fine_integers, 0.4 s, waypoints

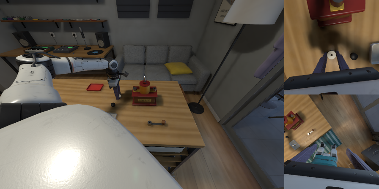R 370 -40 435, 0 0 -100, 0 -100 0, 128. L 358 576 14, 0 0 -100, -70 -72 0, 38. Base. Head 47 42. Camera 127 61 508, 51 54 -67, 73 -68 0
36983,-3985,43489,31415,3,-8,12800,35766,57564,1373,-29090,11802,47,3816,0,0,0,8210,7323

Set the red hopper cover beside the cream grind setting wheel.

36990,-3982,43487,31415,3,-8,12800,35772,57567,2263,-29100,11815,32,5172,-1,5,2,8207,7322
